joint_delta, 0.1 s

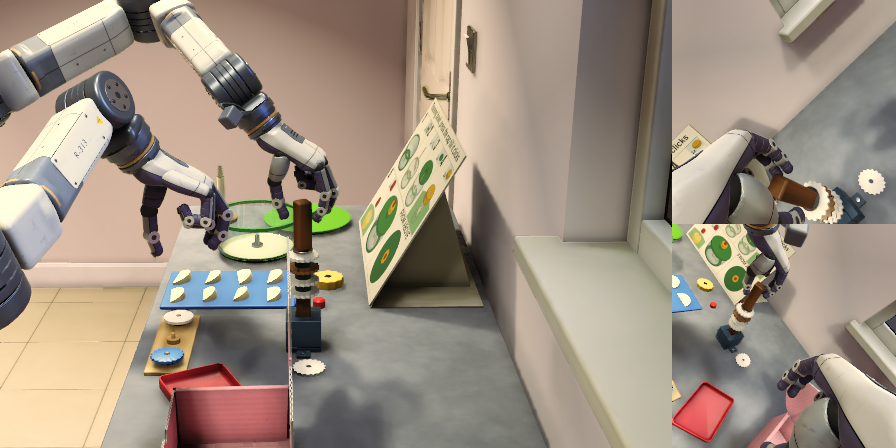R joints 87 53 -67 132 72 -84 53, 447 -126 266, 0 0 -100, 91 42 0, 58, tips 15 10 124, 24 83 126, 6 83 125, -10 40 66, -21 39 60. L joints 118 33 -117 104 74 -57 70, 598 100 229, 1 1 -100, -99 14 -1, 38, tips 15 -20 124, 23 -73 125, 6 -73 125, -10 -40 66, -22 -39 59. Torso joints 692. Base. Camera 622 -1368 736, 2 94 -34, 100 -2 0

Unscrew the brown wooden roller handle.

R500500500500500500500501t500500500i500500500m500500500r500500500l501500500 L461553537464627602148501t500500500i500500500m500500500r500500500l500500500
